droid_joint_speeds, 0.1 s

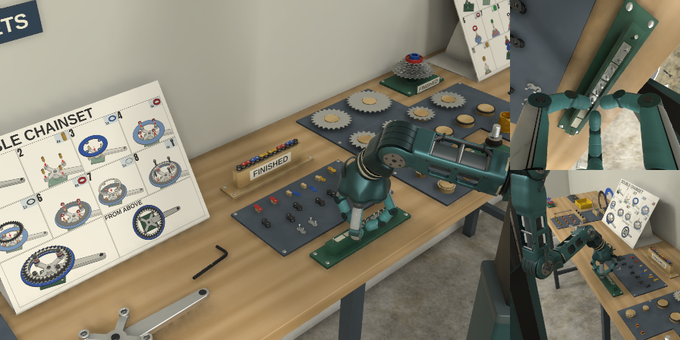R joints -74 -11 110 -21 -64 -146, 194 270 23, 0 0 -100, -72 -69 0, 17, tips 0 -17 136, 14 8 137, -14 8 137. Torso joints 823. Base. Camera -808 364 843, 82 9 -56, 9 -100 -3

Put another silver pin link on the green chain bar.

[-0.01, -0.01, 0.04, -0.01, -0.03, 0.00, 0.89, 0.000, 0.000, 0.000, 0.000, 0.000, 0.000, 0.000, 0.000, 0.000, 0.000, 0.000, 0.000, 0.00]
